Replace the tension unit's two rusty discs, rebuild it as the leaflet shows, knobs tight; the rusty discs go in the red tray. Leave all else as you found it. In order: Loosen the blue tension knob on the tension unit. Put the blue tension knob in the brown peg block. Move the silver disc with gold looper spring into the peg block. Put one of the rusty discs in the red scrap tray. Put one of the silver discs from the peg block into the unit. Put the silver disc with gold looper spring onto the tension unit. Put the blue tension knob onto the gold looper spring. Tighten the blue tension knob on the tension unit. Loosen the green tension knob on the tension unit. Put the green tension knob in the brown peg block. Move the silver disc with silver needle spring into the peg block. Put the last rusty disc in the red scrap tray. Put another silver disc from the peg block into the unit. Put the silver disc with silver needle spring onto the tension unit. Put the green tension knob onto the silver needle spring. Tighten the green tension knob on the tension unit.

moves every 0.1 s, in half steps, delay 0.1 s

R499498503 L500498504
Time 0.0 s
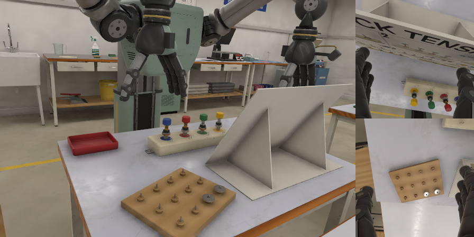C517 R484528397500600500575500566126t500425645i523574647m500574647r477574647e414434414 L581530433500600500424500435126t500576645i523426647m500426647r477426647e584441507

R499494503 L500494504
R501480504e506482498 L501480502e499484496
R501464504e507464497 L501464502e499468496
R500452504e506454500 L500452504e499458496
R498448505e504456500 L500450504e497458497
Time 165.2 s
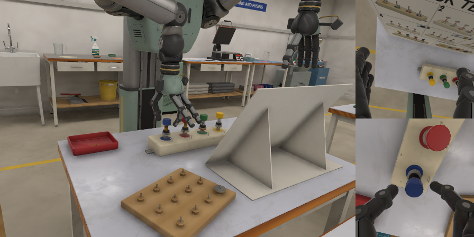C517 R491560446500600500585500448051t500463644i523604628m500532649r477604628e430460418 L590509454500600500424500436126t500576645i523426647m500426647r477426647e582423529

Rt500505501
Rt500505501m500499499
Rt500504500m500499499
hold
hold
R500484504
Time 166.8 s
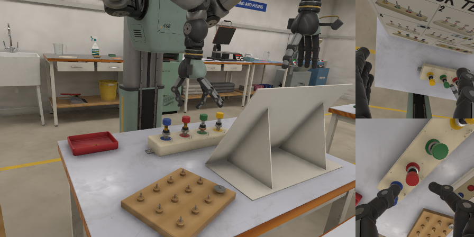C517 R511549459500600499599500483043t500468645i523604628m500529647r477604628e456448421 L590509454500600501424500436126t500576645i523426647m500426647r477426647e582423529

R554514539500470500500
R539520528502476499500
R518522514501484497500
R504514505499492498500
hold
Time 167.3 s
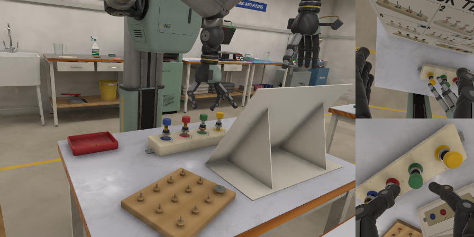C517 R523553467500600500600500507043t500468645i523604628m500529647r477604628e471451426 L590509454500600500424500436126t500576645i523426647m500426647r477426647e582423529

hold
hold
R501512497
R502526493
R500530494
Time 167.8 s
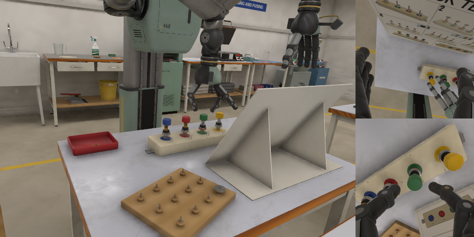C517 R523555467500600500600500509043t500468645i523604628m500529647r477604628e472452426 L590509454500600500424500436126t500576645i523426647m500426647r477426647e582423529

R497526499
R499516503
hold
hold
hold
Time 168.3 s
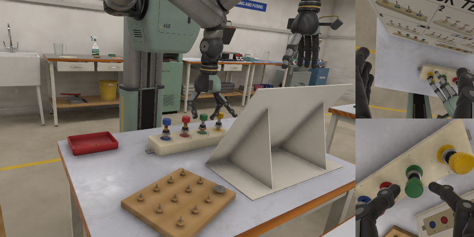C517 R523561466500600500600500509043t500468645i523604628m500529647r477604628e473456425 L590509454500600500424500436126t500576645i523426647m500426647r477426647e582423529

Rt500514500m500488500
hold
Rm500489500
Rt500507500
R499498503t500509499m500493499
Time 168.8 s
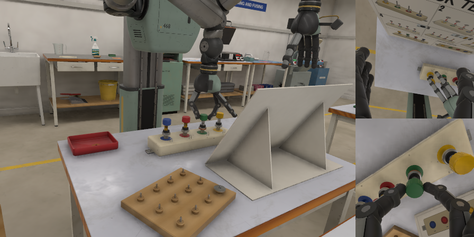C517 R523561466500600500600500509025t500478646i523604628m500520648r477604628e472456425 L590509454500600500424500436126t500576645i523426647m500426647r477426647e582423529

Rt500512497m500489497
Rt500515495m500486495
Rt500516494m500483494
Rt500518492m500482494
Rt500519491
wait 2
R501498502500454500500e503486503
R501498504500408500500
R501498504500392500500
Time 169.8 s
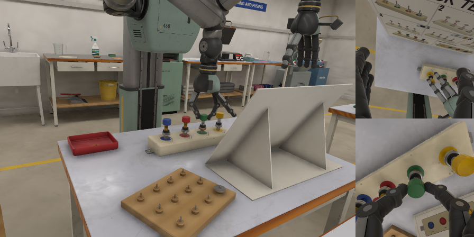C517 R522561466500600500598500522022t500482645i523604628m500521648r477604628e472455425 L590509454500600500424500436126t500576645i523426647m500426647r477426647e582423529

R501496504499390498500e510480509
R501496504499388498500
R502498506500390500500
R502496506500390500500e513478512
R500496506500390500500
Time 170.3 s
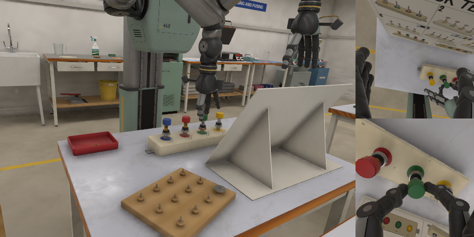C517 R523561466500600500532500595021t500482645i523604628m500521648r477604628e474450427 L590509454500600501424500436126t500576645i523426647m500426647r477426647e582422529

R498498507499390498500
R498498507499390498500e511476513
R498496507498388501500
R497496508498390501500
R497498508500388500500
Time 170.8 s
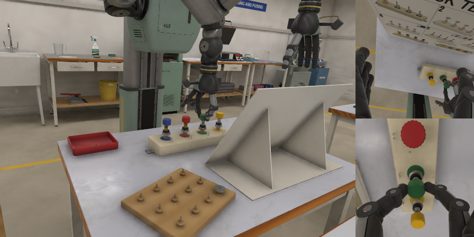C517 R523561465500600500436500577021t500482645i523604628m500521648r477604628e476443430 L590509454500600500424500436126t500576645i523426647m500426647r477426647e582422529

R496498506500388500500
R494496507500390500500e512478515
R493496505500388500500e505488507
R493498505500390500500e500502500
R494498502500390500500
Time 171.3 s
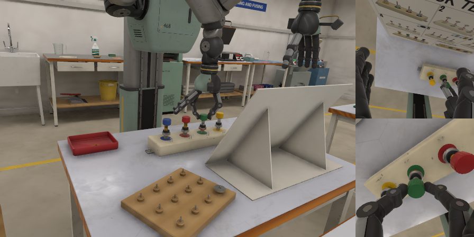C517 R523560466500600500401500484021t500482645i523604628m500521648r477604628e479439432 L590509454500600500424500436126t500576645i523426647m500426647r477426647e582422529

R494496502499390498500e497504497
R494496502499392498500
R494498500500392500500
R496496500498390501500e499504498
R496496500497390499500
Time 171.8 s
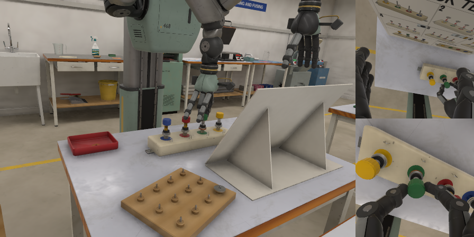C517 R523561466500600500463500407022t500482645i523604628m500521648r477604628e479438433 L590509454500600500424500436126t500576645i523426647m500426647r477426647e582422529

R496498500500392500500
R497496499500390500500
R499496498500396500500
R499496498500438500500
R499496498500478500500
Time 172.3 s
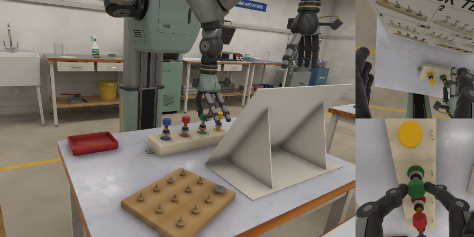C517 R523560466500600500552500414021t500482645i523604628m500521648r477604628e480436435 L590509454500600500424500436126t500576645i523426647m500426647r477426647e582423529

hold
hold
Rt500482500m500511500
Rt500481499m500512500
Rt500482499m500512500
